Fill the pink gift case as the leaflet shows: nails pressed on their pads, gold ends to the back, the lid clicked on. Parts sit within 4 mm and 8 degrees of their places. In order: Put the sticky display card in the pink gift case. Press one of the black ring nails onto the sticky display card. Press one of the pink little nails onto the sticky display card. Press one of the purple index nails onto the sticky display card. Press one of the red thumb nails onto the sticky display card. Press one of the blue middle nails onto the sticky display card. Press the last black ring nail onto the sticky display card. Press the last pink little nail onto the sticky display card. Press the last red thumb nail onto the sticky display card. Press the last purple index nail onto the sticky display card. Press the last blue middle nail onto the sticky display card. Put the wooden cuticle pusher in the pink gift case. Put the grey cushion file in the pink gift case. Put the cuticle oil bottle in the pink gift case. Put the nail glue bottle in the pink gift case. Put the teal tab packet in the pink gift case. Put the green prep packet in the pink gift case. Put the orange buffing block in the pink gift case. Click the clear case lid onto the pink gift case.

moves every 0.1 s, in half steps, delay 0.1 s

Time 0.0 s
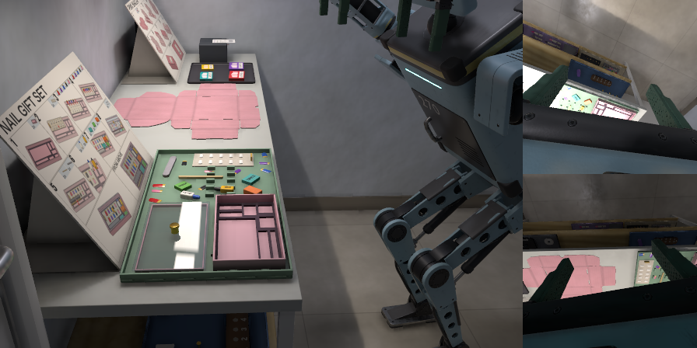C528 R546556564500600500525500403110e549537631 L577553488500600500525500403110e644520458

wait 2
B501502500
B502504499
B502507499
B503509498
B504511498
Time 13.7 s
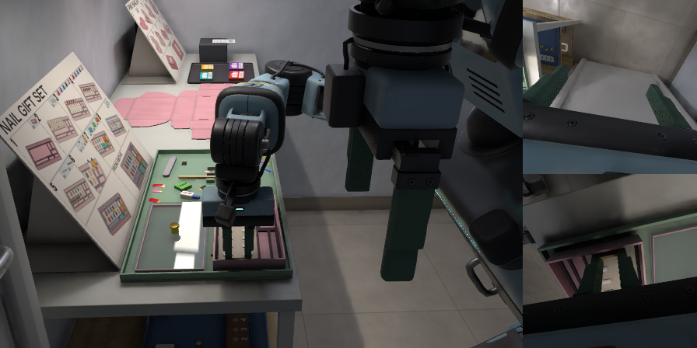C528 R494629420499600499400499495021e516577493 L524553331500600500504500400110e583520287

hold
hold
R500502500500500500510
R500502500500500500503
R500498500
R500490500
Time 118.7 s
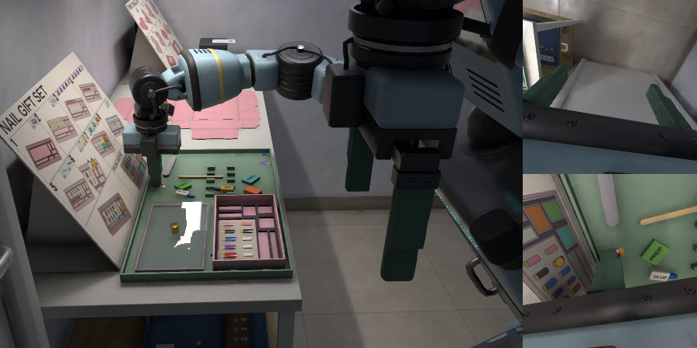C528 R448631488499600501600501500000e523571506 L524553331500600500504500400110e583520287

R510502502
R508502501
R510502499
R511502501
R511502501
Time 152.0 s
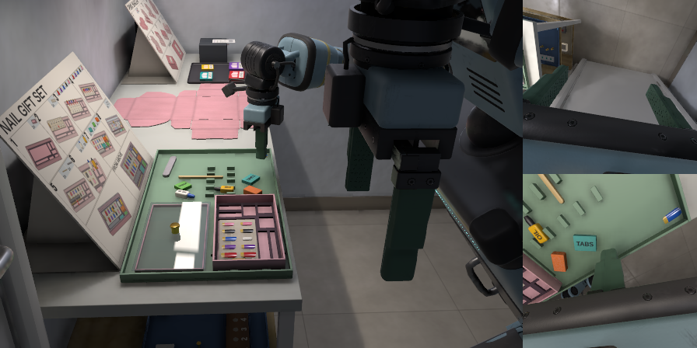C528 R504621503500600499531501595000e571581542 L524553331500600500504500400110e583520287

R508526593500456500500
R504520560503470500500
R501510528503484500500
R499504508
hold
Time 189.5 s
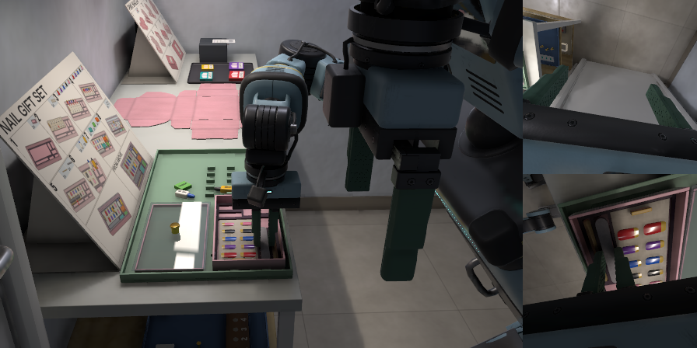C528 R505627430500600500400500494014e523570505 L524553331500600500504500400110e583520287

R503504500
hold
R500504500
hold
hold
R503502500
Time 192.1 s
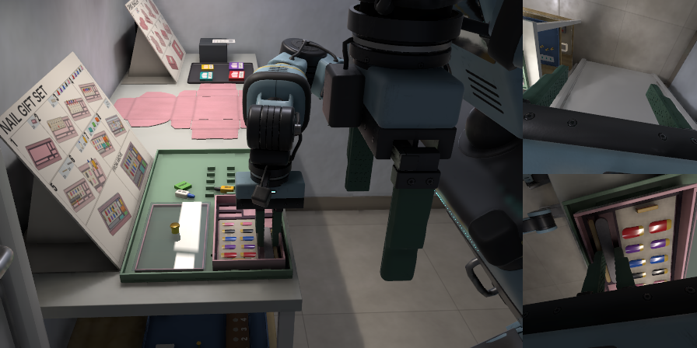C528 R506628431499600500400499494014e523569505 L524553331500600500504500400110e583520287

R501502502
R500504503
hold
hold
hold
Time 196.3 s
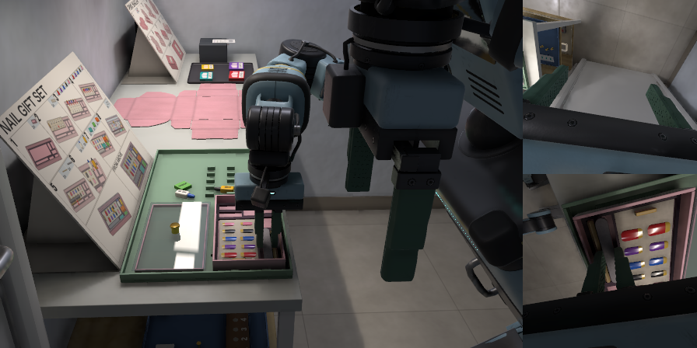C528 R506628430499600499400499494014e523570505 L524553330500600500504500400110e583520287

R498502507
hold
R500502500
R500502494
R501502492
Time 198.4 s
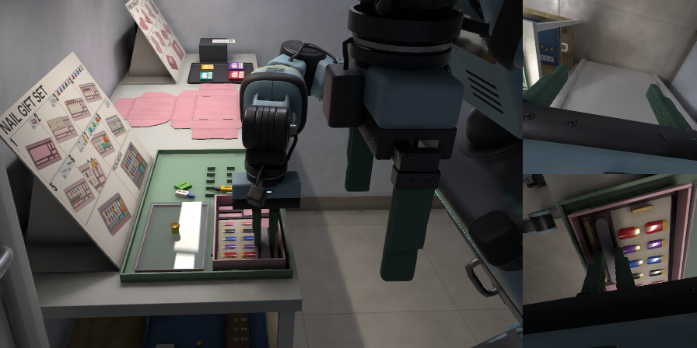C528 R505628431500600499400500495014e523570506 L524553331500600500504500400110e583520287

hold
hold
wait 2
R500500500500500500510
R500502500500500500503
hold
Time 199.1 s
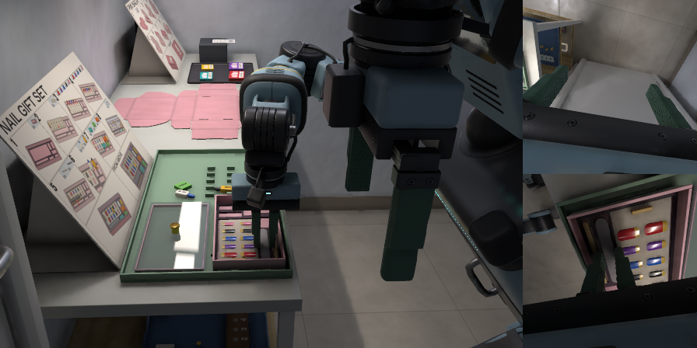C528 R505628431500600499400500495015e523570506 L524553331500600500504500400110e583520287

hold
R500498503500498500500
R495484515500488500500
R486470533500474500500
R472460563501450502500
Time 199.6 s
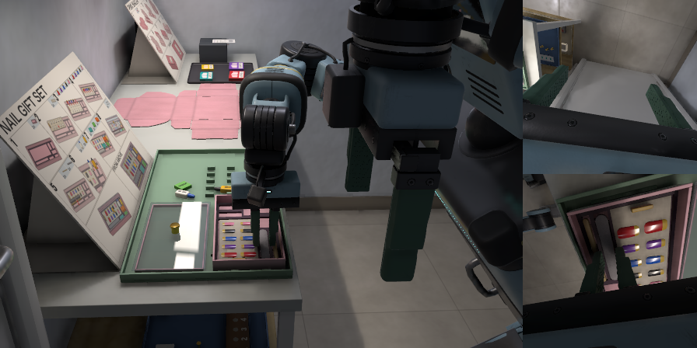C528 R505628431500600499400500493017e524570507 L524553331500600500504500400110e583520287

R463460589501430502500
R458472599500424500500
R458490599500424500500
R458502599501422502500
R458512599501422502500e537516537
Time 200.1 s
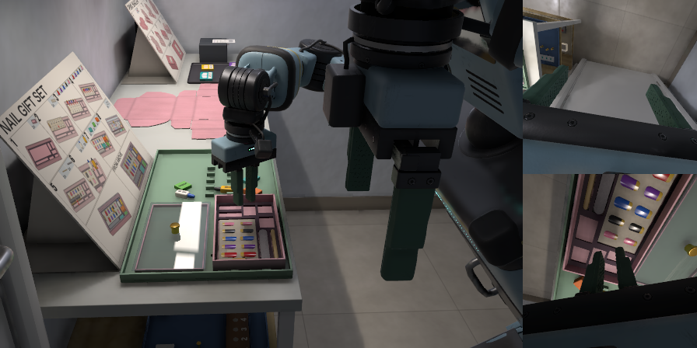C528 R494619455500600499424499435017e534573520 L524553331500600500504500400110e583520287

R458516596503424500500e533512530
R463524586503430500500e529516525
R469530574500440500500e520516517
R479524549500462500500
R493518522501482502500
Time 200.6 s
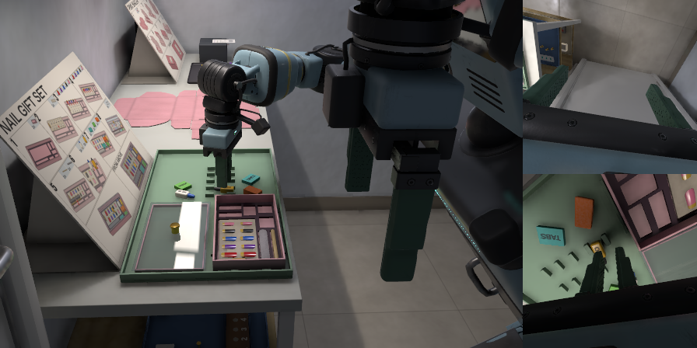C528 R485624478500600500476500403017e543577529 L524553331500600500504500400110e583520287

R497508505
hold
R499500498
hold
hold
hold
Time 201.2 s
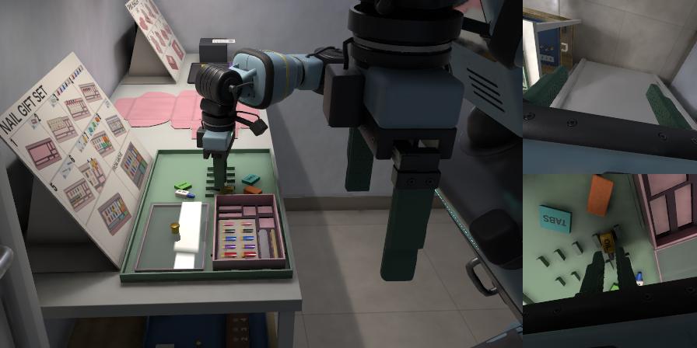C528 R483627483499600500489500401017e544579529 L524553331500600500504500400110e583520287

hold
R502498499
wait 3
R504498499
R509496498
R512496498
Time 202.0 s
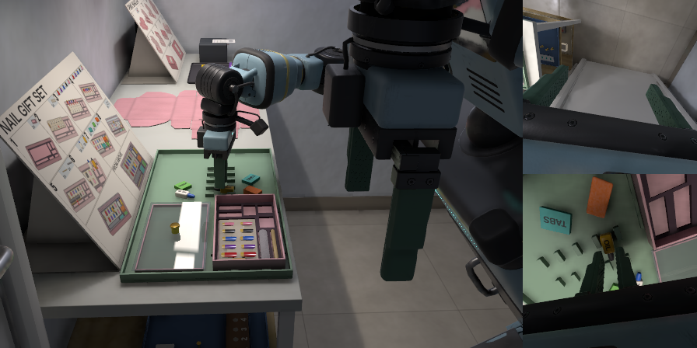C528 R483627482499600500489500401017e544578529 L524553331500600500504500400110e583520287

R514500498502500499505
R510502499
R506504500500502500500
R503504500
hold
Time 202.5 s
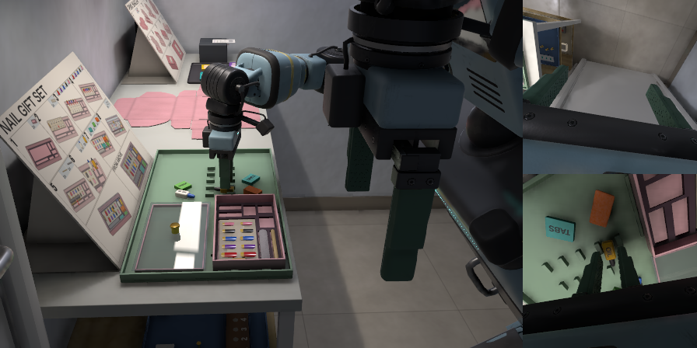C528 R486626482499600501488500401022e545579530 L524553331500600500504500400110e583520287

hold
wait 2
R500504500
R500508500499498498500
R500508500
R498508501
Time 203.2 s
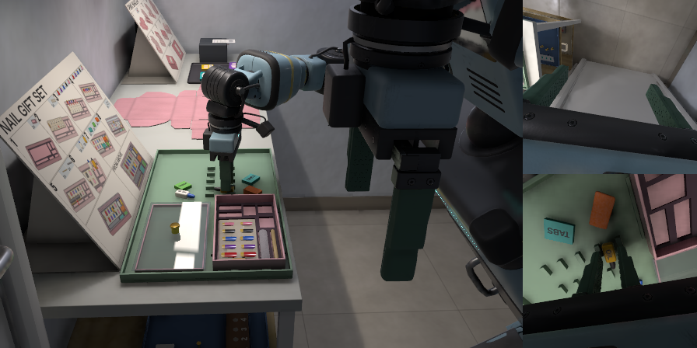C528 R486628482500600500489500401022e545579530 L524553331500600500504500400110e583520287

R500506500
R500504500
hold
hold
R500500500500500500488
hold
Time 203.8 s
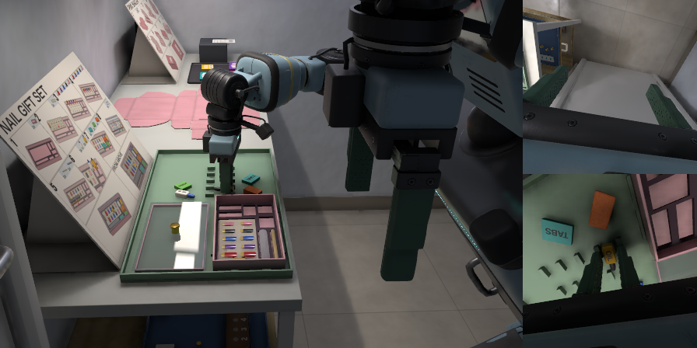C528 R486629482500600500489500401022e545579530 L524553331500600500504500400110e583520287

hold
hold
R500500500500500500495
R500500500500500500504
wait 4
R500488500
R500474497
R502460487506498500500
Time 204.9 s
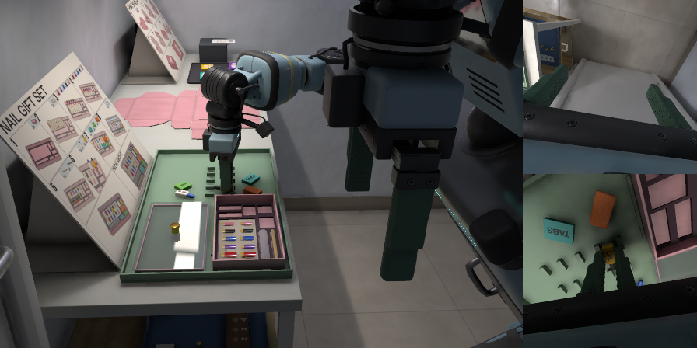C528 R486627482500600500489500401015e545579530 L524553331500600500504500400110e583520287

R506454474514494501500
R511460448526486499500
R516470429533482498500
R516492426533482498500e440462436
R513514441527486498500e452462441
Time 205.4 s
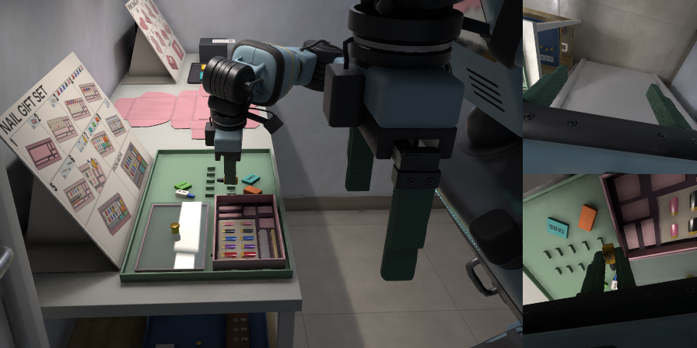C528 R488618471499599517498517401015e536573522 L524553331500600500504500400110e583520287

R507530465517492499500e470482462
R503538485507496499500e484502482
R502534496
R502522499
R500512500
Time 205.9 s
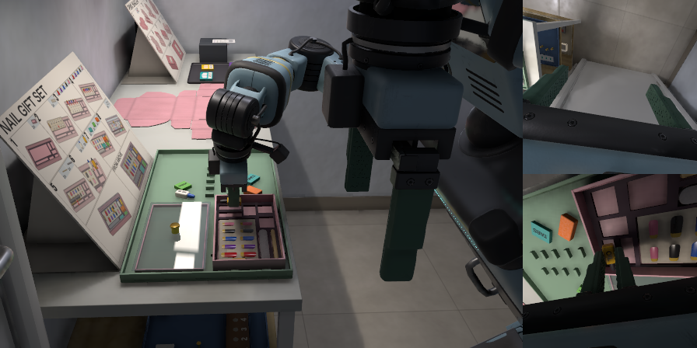C528 R490625462498595531505531405015e528569512 L524553331500600500504500400110e583520287

R500504500
hold
hold
R498500504500498500500
R497502505500496500500
R498504504
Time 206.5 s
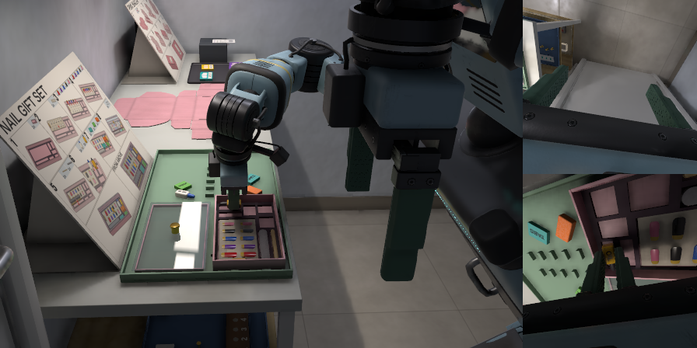C528 R490626463498595531506531405015e528570513 L524553331500600500504500400110e583520287

R501506502
R500506500
hold
hold
hold
R500500497499500498510
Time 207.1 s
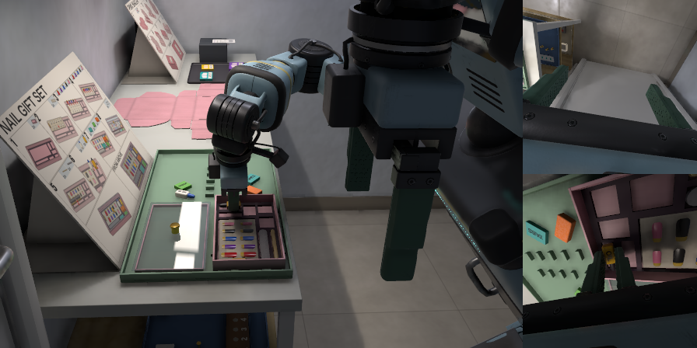C528 R490627463498595531507531405015e528571513 L524553331500600500504500400110e583520287

R500500497499500498503
hold
hold
hold
hold
R500494497
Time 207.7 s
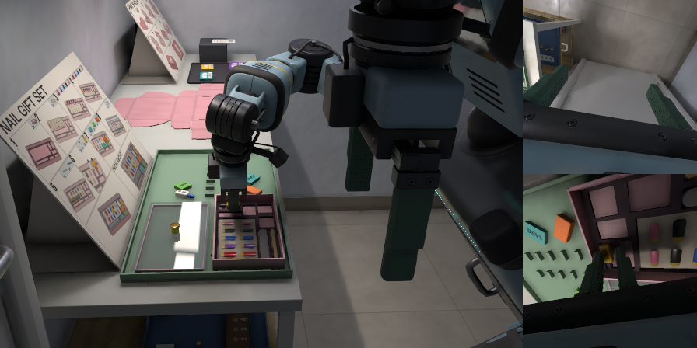C528 R490627463498595530507531405018e528571513 L524553331500600500504500400110e583520287

R500486494
R500482494
R497482500
R484478509494508502500
R464476520488518505500
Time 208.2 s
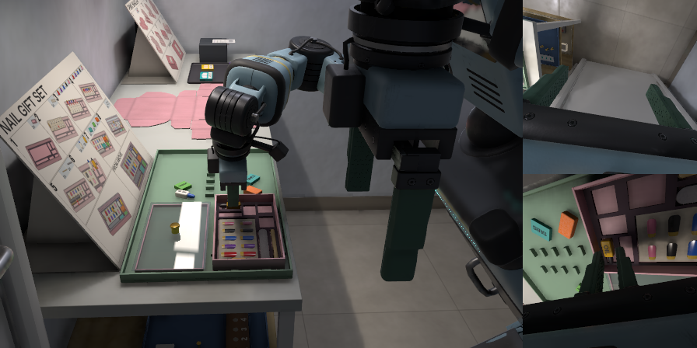C528 R490624462498595531507531405018e528570512 L524553331500600500504500400110e583520287

R433486539477532507500
R406500554467544507503
R406516554467546504500
R421528543473538505500e497520503
R451530526484524503500
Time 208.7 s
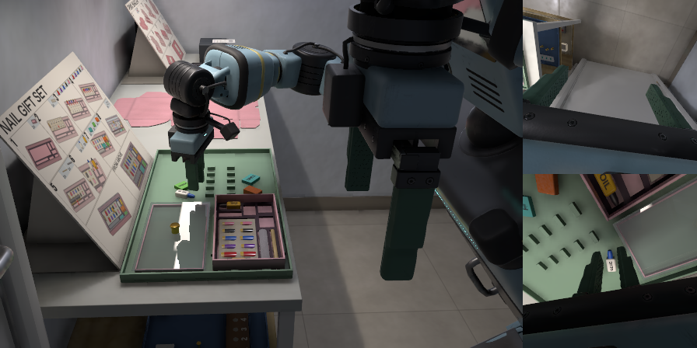C528 R469623474501600506472506404021e530573516 L524553331500600500504500400110e583520287

R479524513493512501500
R493512504
hold
hold
hold
R500506500
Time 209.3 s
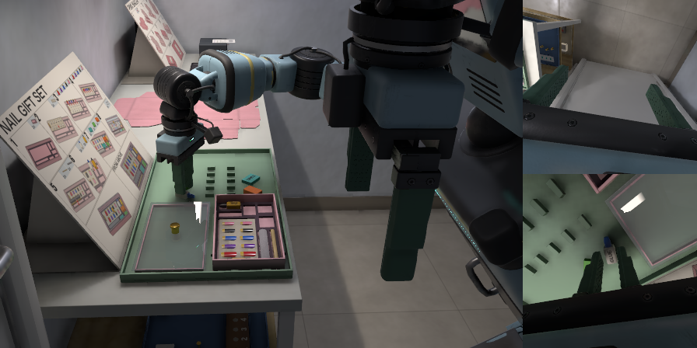C528 R464627476500600500464500407021e530576516 L524553331500600500504500400110e583520287

R500512500
R500514500
R500510500
R500508500
hold
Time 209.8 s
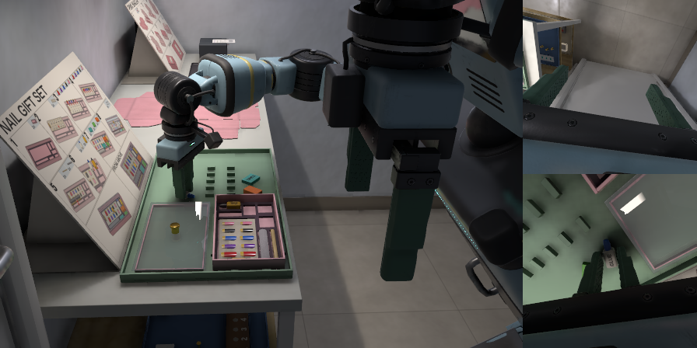C528 R464629476500600500464500407021e530577516 L524553331500600500504500400110e583520287

hold
R500500500498500501489
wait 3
R499500498500500500495
R500500500500500500504
R500500500
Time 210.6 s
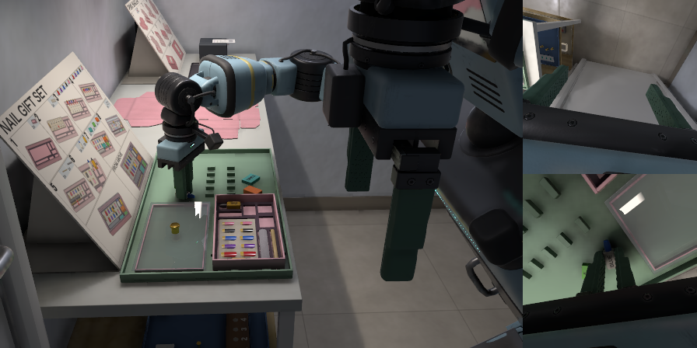C528 R464630476500600500464499407015e530577516 L524553331500600500504500400110e583520287

hold
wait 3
R505476496500514500500
R509448492500534500500
R520432486502560499500
R529434478502582499500
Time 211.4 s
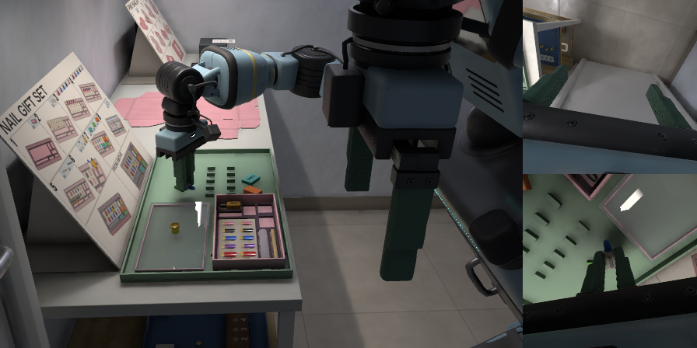C528 R466622475499600500447499415015e530575516 L524553331500600500504500400110e583520287

R530458474500594500500e511472504
R530484474500598500500e508480503
R532498476499598498500e508492506
R532500476499598498500e507492505
R532500476500598500500
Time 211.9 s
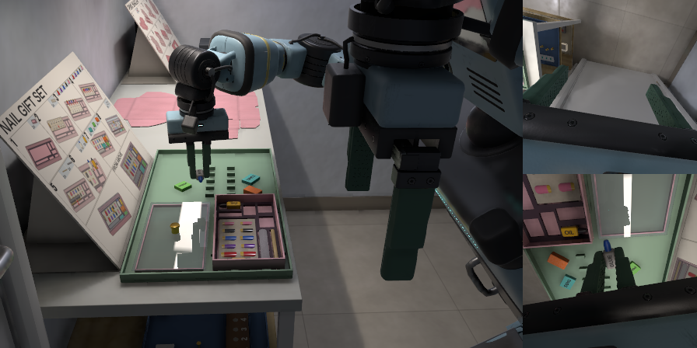C528 R474615468500600500401500489015e532569517 L524553331500600500504500400110e583520287

R532500476500598500500
R532502476500598500500
R530504477500598500500e504492502
R529506475499598498500e507486502
R530514474499598498500
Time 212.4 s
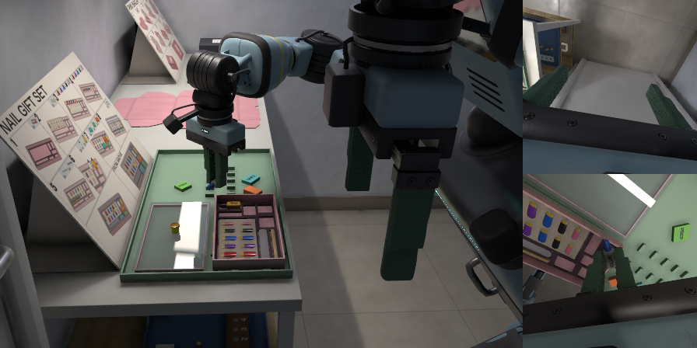C528 R483615461500600500432500573015e534567518 L524553331500600500504500400110e583520287

R532522476500594500500
R524530482500574500500
R514534488500548500500
R508534494500524500500
R503532497500508500500
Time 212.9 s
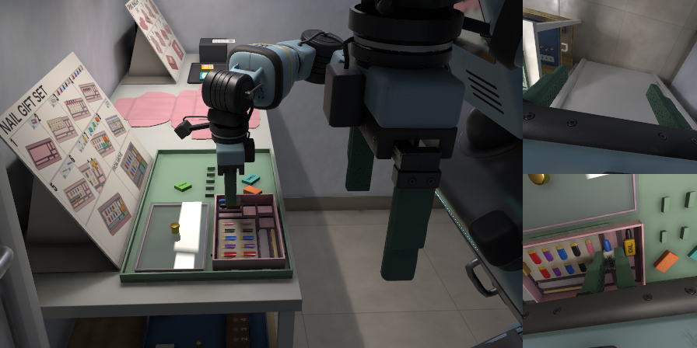C528 R489623456500600500493500600015e534567519 L524553331500600500504500400110e583520287

R500524500
R500516500
hold
R500502500
hold
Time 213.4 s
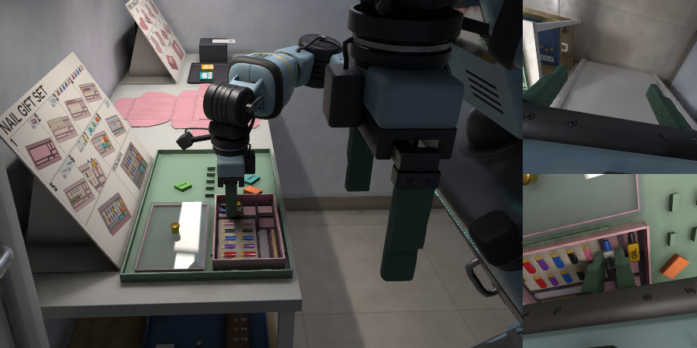C528 R489628456500600500494500600015e534570519 L524553331500600500504500400110e583520287

hold
R498502504
R498502507
R500506506
R500508503e501498502
R500506500e501496502
Re500500500
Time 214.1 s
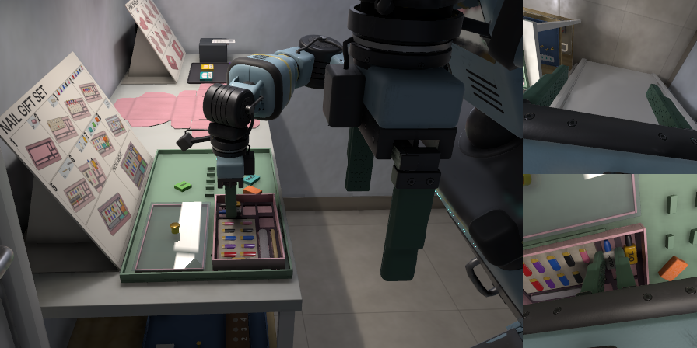C528 R489629457500600500494500600015e534570520 L524553331500600500504500400110e583520287

R500502500
R500500500
hold
hold
R500500500500500500510
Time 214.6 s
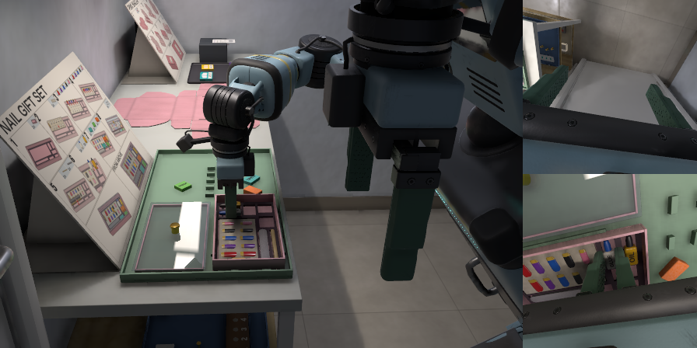C528 R489629457500600500494500600015e534570519 L524553331500600500504500400110e583520287

R500500500500500500503
hold
R500492503
R500482500
R500470500
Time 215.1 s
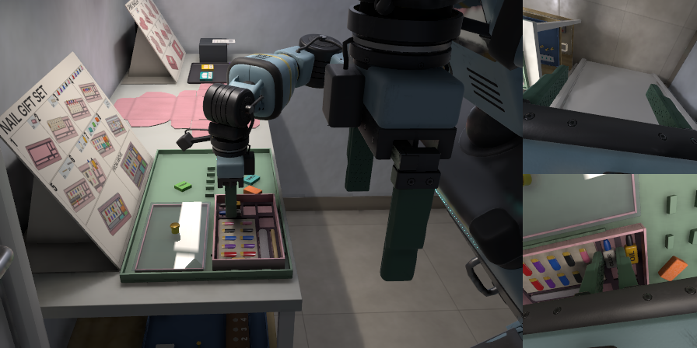C528 R489628457500600500494500600018e534570519 L524553331500600500504500400110e583520287

R501464502500502500500
R504468517500510500500
R511480541500520500500
R519494578500538500500e556502547
R528508610500554500524
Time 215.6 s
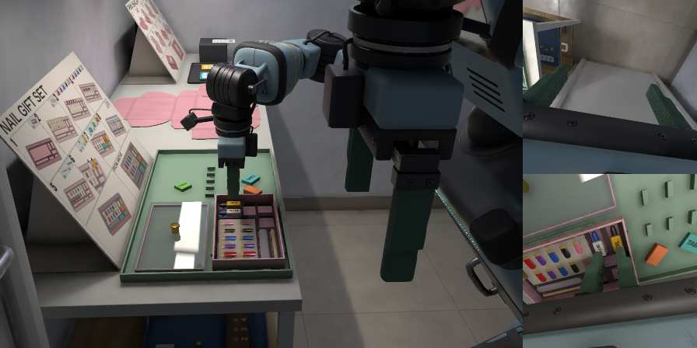C528 R490621462500600500502500600018e538568522 L524553330500600500504500400110e583520287

R531522623500562500500
R530532619502560499500
R524530590502544499500
R515522555500528500500
R507512523500514500500
